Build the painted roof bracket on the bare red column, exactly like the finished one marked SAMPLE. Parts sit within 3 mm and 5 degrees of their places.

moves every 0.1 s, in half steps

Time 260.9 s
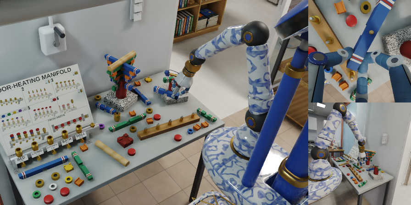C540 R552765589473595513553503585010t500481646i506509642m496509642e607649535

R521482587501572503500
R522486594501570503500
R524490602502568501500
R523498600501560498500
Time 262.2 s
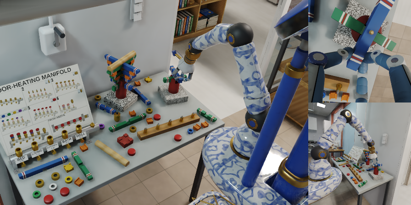C540 R560765621487595528594504533010t500481646i506509642m496509642e596656544

R497502501
R499508502498502499500
R500512500
R500512500
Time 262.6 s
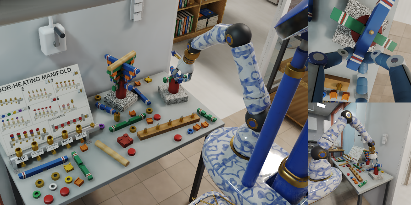C540 R560766621488596527595503532010t500481646i506509642m496509642e595657545

R500512500
R500512500
R500512500
R500512500
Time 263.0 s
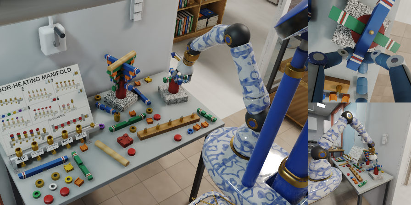C540 R560768621488596527595503532010t500481646i506509642m496509642e594658546

R500514500
R501514498
R501512498
R500512500502500501500
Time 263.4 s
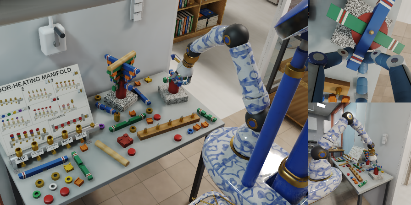C540 R560771621488596527595503532010t500481646i506509642m496509642e594659547

R500510500
hold
hold
R500502500t500527485i478483481m523482479
